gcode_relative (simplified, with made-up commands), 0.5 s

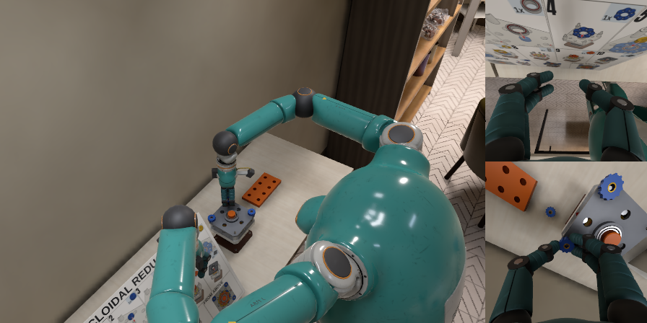R 456 -8 124, 0 1 -100, -60 80 0, 14, tips 0 -17 145, 12 13 146, -12 14 147. L 314 322 218, -1 -1 -100, -1 -100 1, 39, tips 0 29 145, 12 -27 147, -12 -27 147. Base. Camera -83 642 1082, 43 -59 -69, -82 -58 -2

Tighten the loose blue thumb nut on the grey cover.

T1 G91 G1 X-1.4 Y-0.5 Z0.2 A-0.1 B0.3 C-58.5 S0.0
T1 M100 (middle) 0.0 -1.2 -0.2
T2 G91 G1 X0.0 Y0.0 Z0.0 A0.0 B0.0 C0.0 S39.1
